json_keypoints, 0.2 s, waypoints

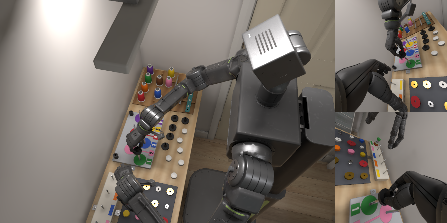R 476 31 134, -1 0 -100, 73 69 -1, 4, tips 13 28 104, 13 51 105, 6 38 53, -9 35 47, -18 35 43. L 452 189 196, 0 0 -100, -57 82 0, 81, tips 13 10 103, 18 -89 104, 3 -89 105, -11 -90 102, -24 -88 86. Base. Camera 236 504 1201, 12 -54 -83, -98 -21 0
{"right": {"points": [476.4, 31.3, 254.3, 467.0, 22.7, 134.4, 484.5, 39.2, 134.3], "thumb": [12.8, 27.9, 104.1], "index": [13.3, 51.4, 105.2], "middle": [5.5, 37.7, 53.0], "ring": [-8.5, 35.1, 47.2], "little": [-18.2, 34.9, 43.0]}, "left": {"points": [452.0, 188.8, 315.9, 422.7, 230.2, 196.0, 480.5, 147.8, 195.7], "thumb": [12.6, 10.3, 103.3], "index": [17.7, -89.0, 104.3], "middle": [3.3, -89.5, 105.3], "ring": [-10.6, -90.1, 102.1], "little": [-23.7, -87.8, 85.8]}, "base": [0.0, 0.0, 0.000]}

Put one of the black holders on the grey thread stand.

{"right": {"points": [474.7, 30.5, 252.6, 466.6, 23.0, 132.7, 481.6, 37.1, 132.6], "thumb": [14.5, 39.8, 100.1], "index": [14.9, 40.1, 101.4], "middle": [5.5, 37.7, 52.9], "ring": [-8.9, 35.4, 46.8], "little": [-18.0, 35.2, 43.1]}, "left": {"points": [452.2, 188.7, 315.8, 422.9, 230.1, 196.0, 480.7, 147.7, 195.6]}}
